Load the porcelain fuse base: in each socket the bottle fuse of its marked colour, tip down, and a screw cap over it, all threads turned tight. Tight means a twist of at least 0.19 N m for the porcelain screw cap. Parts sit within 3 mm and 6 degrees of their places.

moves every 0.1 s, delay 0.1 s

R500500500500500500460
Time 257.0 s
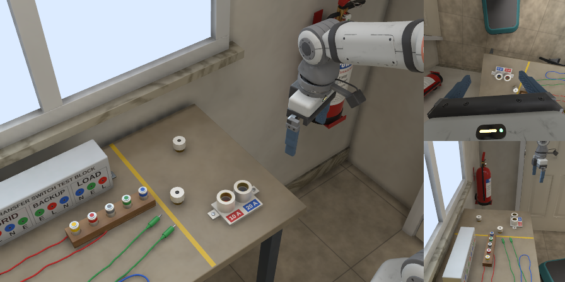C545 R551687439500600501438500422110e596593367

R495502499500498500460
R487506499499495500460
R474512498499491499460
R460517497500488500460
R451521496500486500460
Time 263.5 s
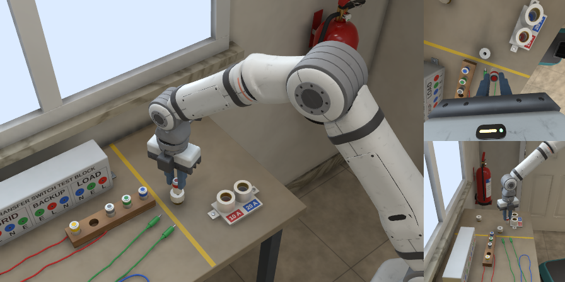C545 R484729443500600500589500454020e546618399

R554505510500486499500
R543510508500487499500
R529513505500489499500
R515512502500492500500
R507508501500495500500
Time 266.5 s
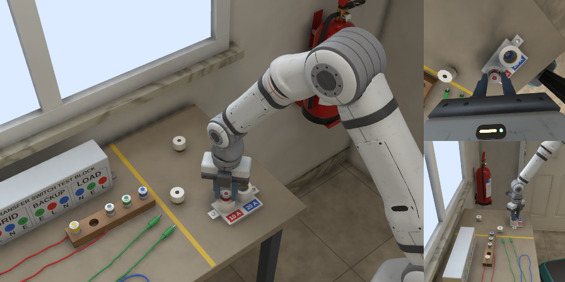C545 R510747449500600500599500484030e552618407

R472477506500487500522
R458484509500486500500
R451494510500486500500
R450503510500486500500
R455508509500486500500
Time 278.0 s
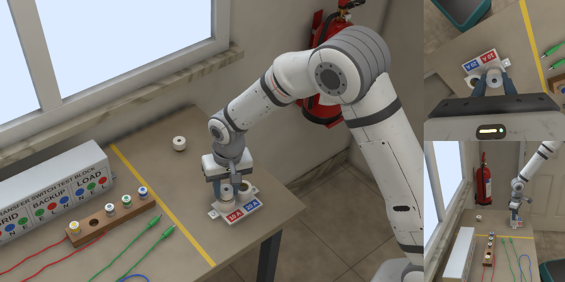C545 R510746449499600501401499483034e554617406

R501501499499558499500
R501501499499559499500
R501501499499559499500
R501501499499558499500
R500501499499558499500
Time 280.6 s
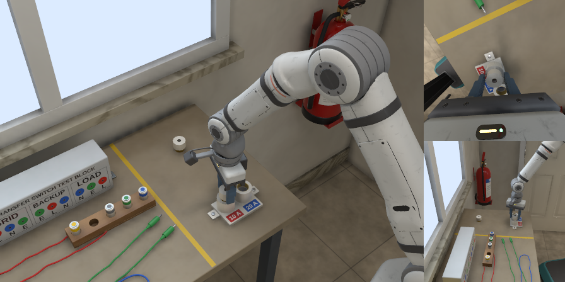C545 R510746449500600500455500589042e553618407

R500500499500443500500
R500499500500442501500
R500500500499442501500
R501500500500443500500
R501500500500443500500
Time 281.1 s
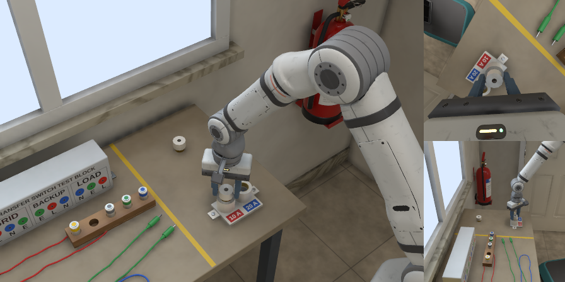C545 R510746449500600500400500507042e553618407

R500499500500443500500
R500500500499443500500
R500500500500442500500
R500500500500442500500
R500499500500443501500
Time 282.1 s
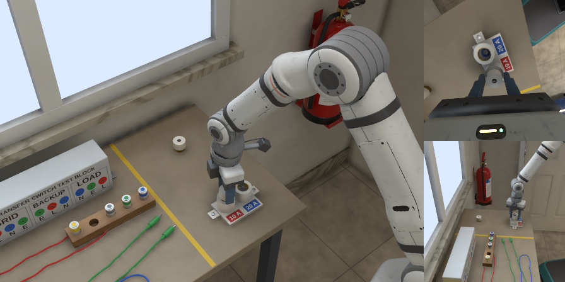C545 R510746449500600500540500408042e553618407

R500500500500442500500
R500500500500443500500
R501499500500443501500
R501500500499443501500
R500500500499443500500
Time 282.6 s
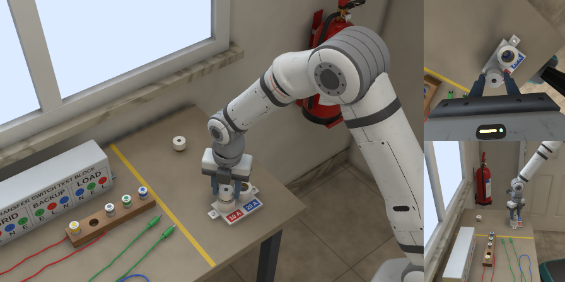C545 R510746449500600500599500487042e553618407

R500500500500446500500
R500500500500465500500
R500500500500486500500
hold
R500499500500500501460
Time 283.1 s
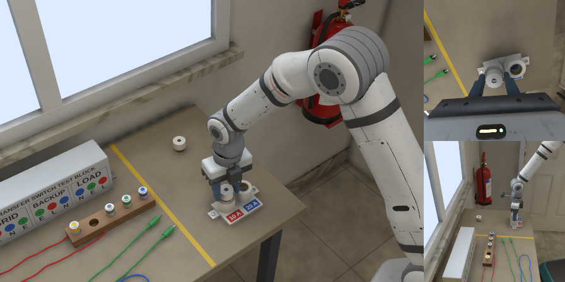C545 R510746449500600500588500547042e553618407

R500499499500501501460
R500499500500501500460
R501500500
R501500500500504500500
R501500500500523499500
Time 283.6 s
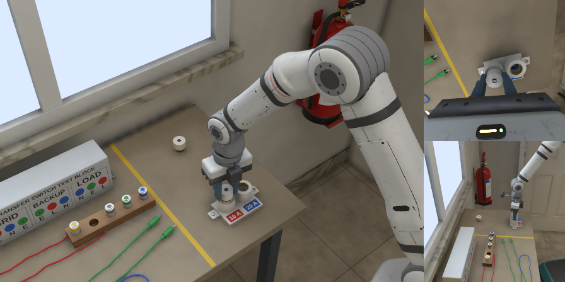C545 R510746449500600500589500546034e553618407

R501500500500543499500
R501500500500555499500
R501500500500557499500
R501500500500557499500
R501500500500557499500
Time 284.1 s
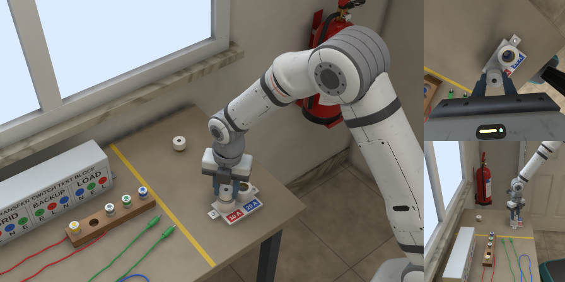C545 R510746449499600500595501467034e553618407

R501500500500558499500
R501500500500558499500
R501500500500557499500
R501500500500557498500
R501500500499558499500
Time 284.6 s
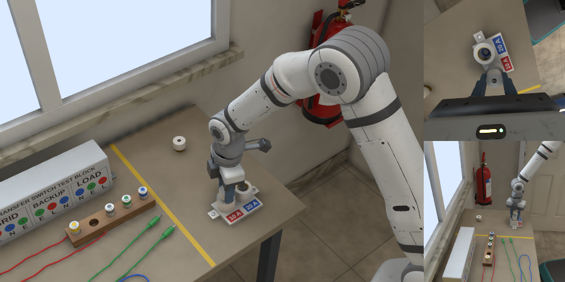C545 R510746449499600501521501402034e553617407

R501500500499558499500
R501500500499557499500
R501500500499557499500
R501500499499557499500
R501500499499558499500
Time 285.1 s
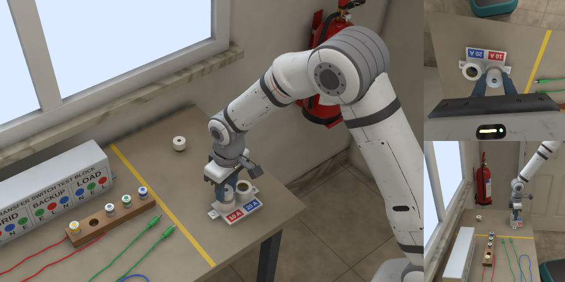C545 R510747449499600501427500432034e553618407

R501500499499558499500
R501500499499558499500
R501500499499557500500
R501500499499557500500
R501500499499557500500
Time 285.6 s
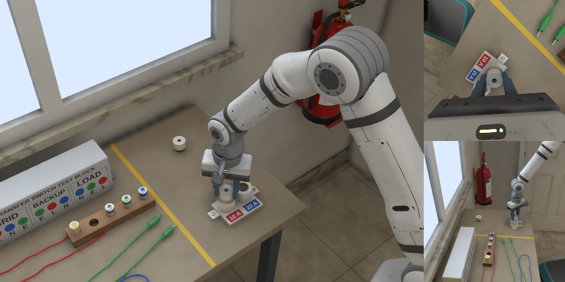C545 R510747449500600501404500527034e553618407

R501500499499558500500
R501500499499558500500
R501500499500558500500
R500500500500557500500
R500500500500557500500
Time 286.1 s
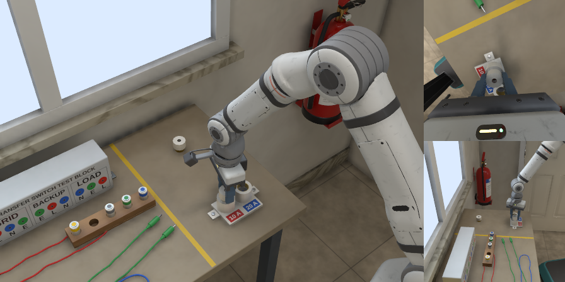C545 R510747449500600500474500597034e553618407

R500500500500557500500
R500500500500554500500
R501500500500535500500
R501500500500514500500
hold
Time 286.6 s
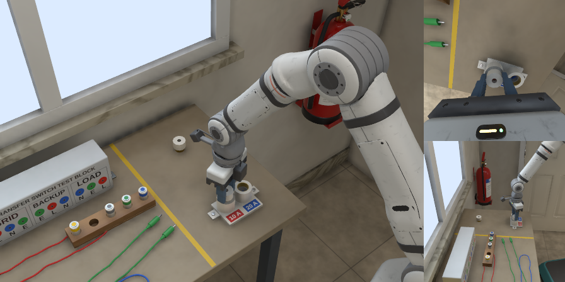C545 R510747449500600500553500585034e553618407

hold
R501500500500500500510
R501500500500500500508
hold
R500500500
R499500500500496500500
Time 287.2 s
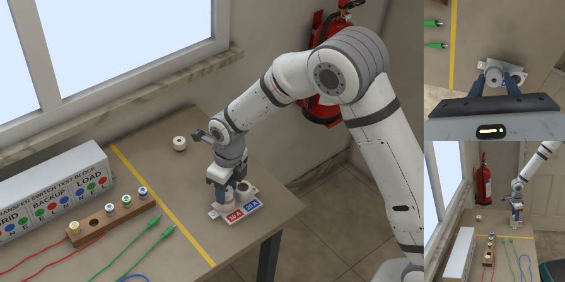C545 R511747449500600500554500584044e553618407

R500500500500477500500
R500499500500456500500
R500499500500445500500
R500500500500443500500
R500500500499443500500
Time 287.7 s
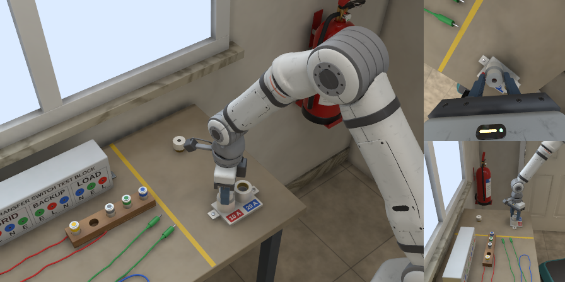C545 R510747449500600500505500600042e553618407

R500500499499443500500
R500500500500443501500
R500500500500442501500
R500499500500442500500
R500499500500443500500
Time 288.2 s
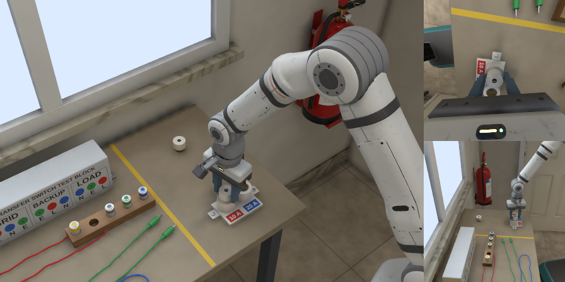C545 R510747449500600500417500556042e553618407

R500500500499443500500
R501500500499443500500
R500500500500443500500
R500500500500443501500
R500500499500443500500
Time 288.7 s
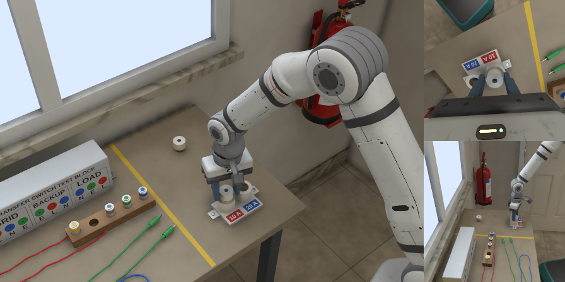C545 R510747449500600500409500458042e553618407

R501500500500443500500
R500499500500442500500
R500499500499442500500
R500500500499443500500
R500500500500443501500
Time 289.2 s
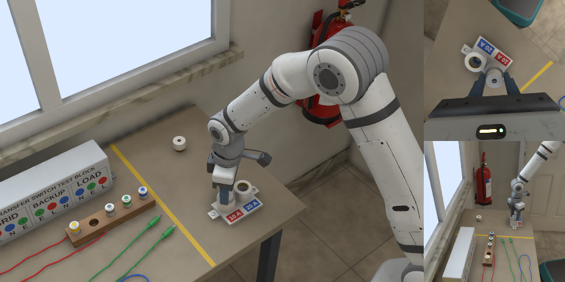C545 R510747449500600500490500401042e553618407

R500500500500443501500
R500499500500443500500
R500500500500443500500
R500500500500443500500
R501500500500443500500
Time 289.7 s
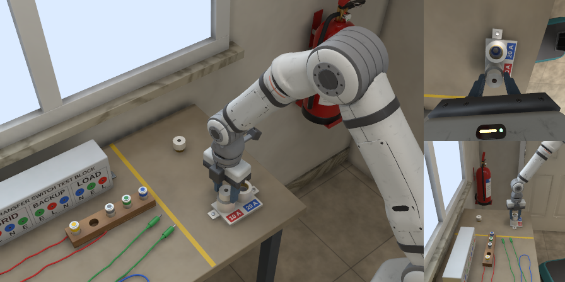C545 R510747449500600500579500439042e553618407

R500500500499442501500
R500500500499442501500
R500500500500447500500
R500499500500466500500
R500499499500486500500
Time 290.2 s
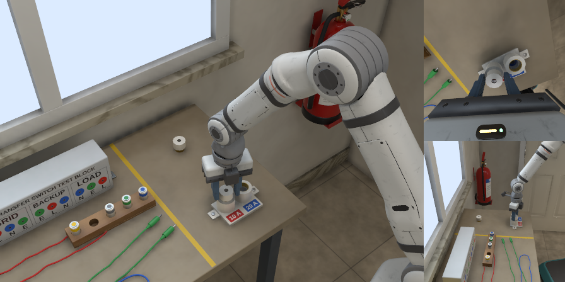C545 R510747449500600500594500535042e553618407

hold
R500500500500500500460
R500500500500501500460
R500500500500501500460
hold
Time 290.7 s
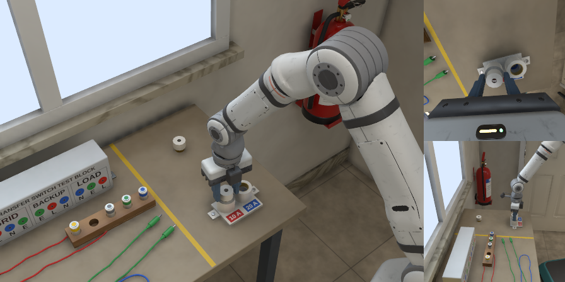C545 R510747449500600500589500546037e553618407

R500500500500500500465
hold
R500500500500504500500
R500500500500523500500
R500500500500543500500
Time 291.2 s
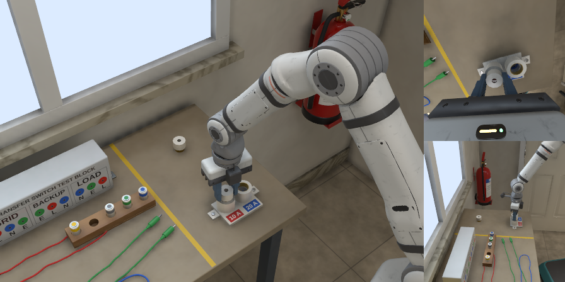C545 R510747449500600500591500541034e553618407

R501500500501554500500
R501500500501557500500
R501500500500558499500
R501500500500557499500
R501500500501557499500
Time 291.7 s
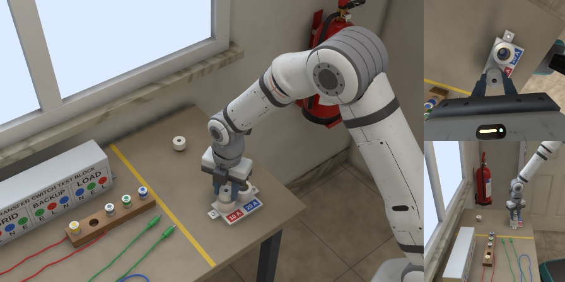C545 R510747449499600500585500448034e553618407

R501500500500557499500
R501500500500557499500
R501500500500557499500
R501500500500558498500
R501500500500558498500
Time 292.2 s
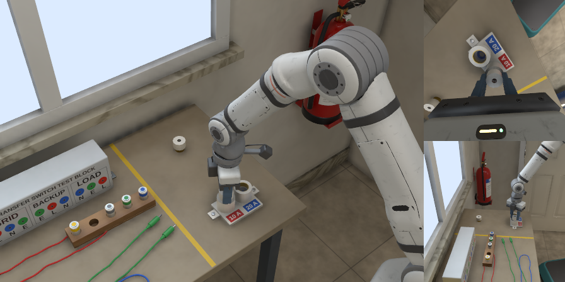C545 R510747449499600500500500400034e553618407

R501500500500557498500
R501500499500557499500
R501500499500557499500
R501500499499557499500
R501500499499557499500
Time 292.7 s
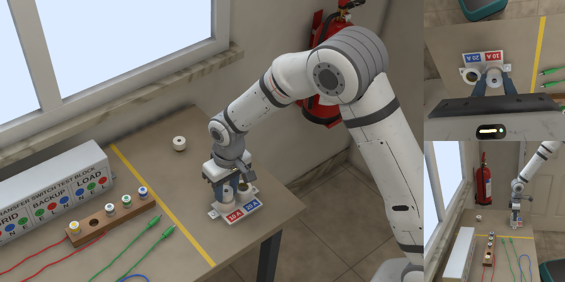C545 R510747449499600501414500449034e553618407

R501500499499558499500
R501500499499558499500
R501500499499557499500
R501500499499557499500
R501500499499558499500
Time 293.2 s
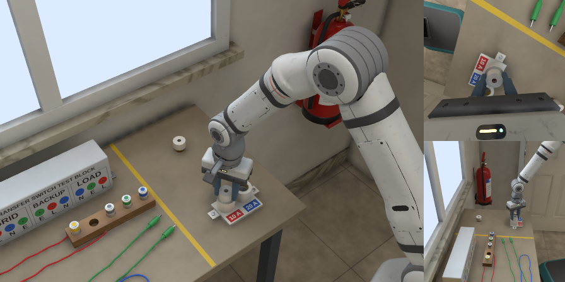C545 R510747449499600501412499547034e553618407

R501500499499558499500
R500500499499557499500
R500500499499557499500
R500500499499557500500
R500500499499557500500
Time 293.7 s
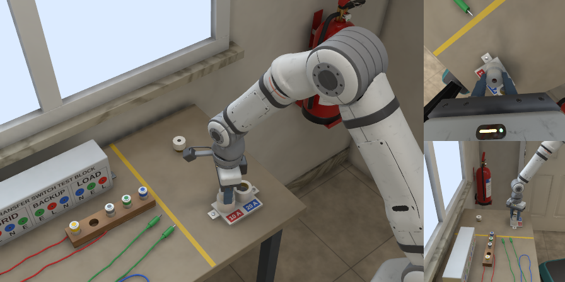C545 R510748449500600501494499600034e553618407

R500500500499554500500
R500500500499535500500
R500500500499514500500
hold
hold
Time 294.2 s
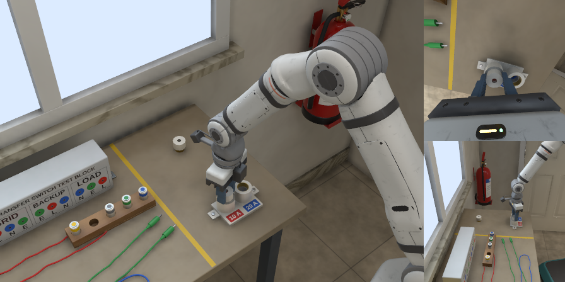C545 R510748449500600501553499585034e553618407

R500500500499500500510
R500500500499500500508
hold
hold
R500500500500497500500
R501499500500480500500
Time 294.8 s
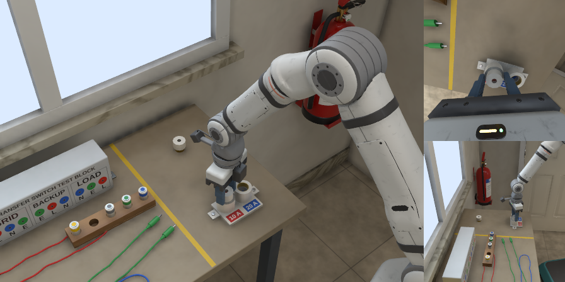C545 R510748449500600500553500585042e553618407

R501499499500463500500
R500500499499454500500
R500500500499452500500
R500500500500451500500
R500500500500451501500
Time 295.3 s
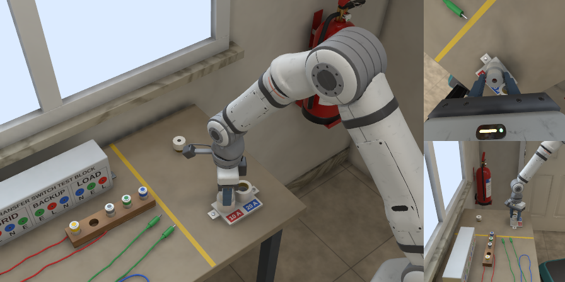C545 R510748449500600500487500599042e553618407

R500500500500451501500
R500500500499452500500
R500499500499452500500
R500499500500451500500
R500500500500451501500
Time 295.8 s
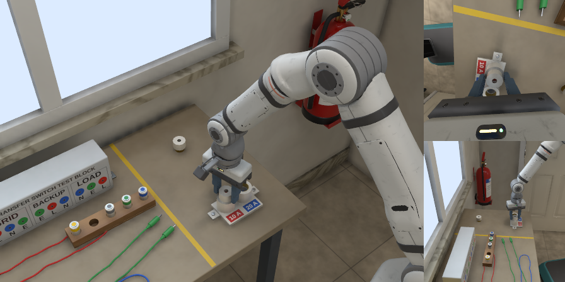C545 R510748449500600500415500553042e553618407

R500500500500455500500
R500500500500471500500
hold
hold
R501500500500500500460
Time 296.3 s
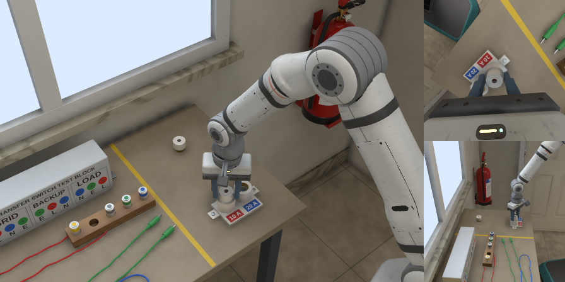C545 R510748449500600500400500504042e553618407

R500500500500500500460
R500499500500500500460
R500499500500500500460
hold
hold
R501500500500504500500
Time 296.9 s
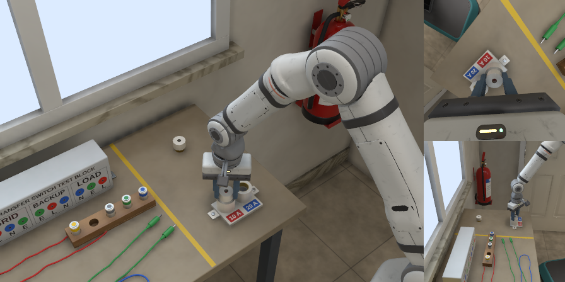C545 R510748449500600500400500504034e553618407

R501500500500521500500
R501500500500539500500
R501500500500549500500
R501500500500551499500
R501500500500552499500
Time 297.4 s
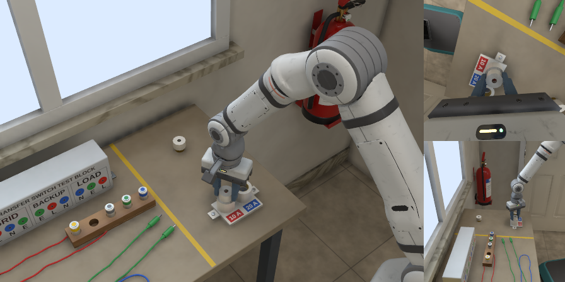C545 R510748449500600500412500548034e553618407

R501500500500551499500
R501500500500544499500
R501500500500537499500
R501500500500534499500
R501500500500534499500
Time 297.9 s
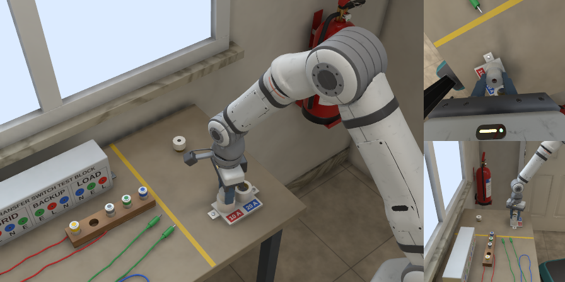C545 R510748449499600500475500597034e553618407

R501500500500534499500
R500500499500535499500
R499500500500536500500
R500500500500534500500
R500500500500522500500
